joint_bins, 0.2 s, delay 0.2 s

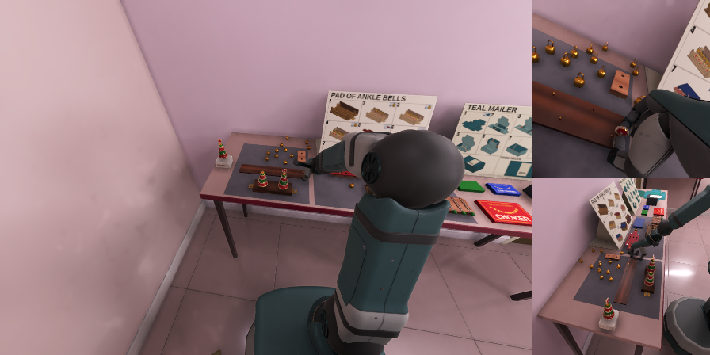R joints 3 16 120 5 24, 593 0 1, 9 24 -97, 93 -37 0, 0, tips 17 35 106, 19 54 107, 6 44 69. Torso joints 476. Base. Camera 21 173 579, 70 0 -71, 0 -100 0

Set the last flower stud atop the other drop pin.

128 123 126 135 128 1 128 128 128 128 128 128 128 128 128 128 128 128 128
